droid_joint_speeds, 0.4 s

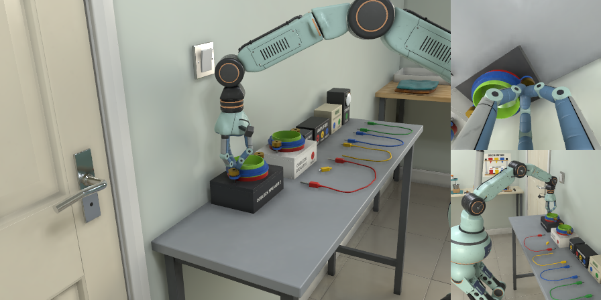R joints -45 47 62 -7 64 -2, 439 452 121, 0 1 -100, 64 77 1, 0, tips 0 -8 146, 6 2 138, -6 2 138. Torso joints 250. Base. Camera -485 1139 566, 77 -55 -33, -60 -80 -5

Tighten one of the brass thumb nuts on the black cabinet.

[-0.03, 0.12, -0.25, 0.01, 0.13, -0.04, 1.00, 0.000, 0.000, 0.000, 0.000, 0.000, 0.000, 0.000, 0.000, 0.000, 0.000, -0.001, -0.001, 0.001]
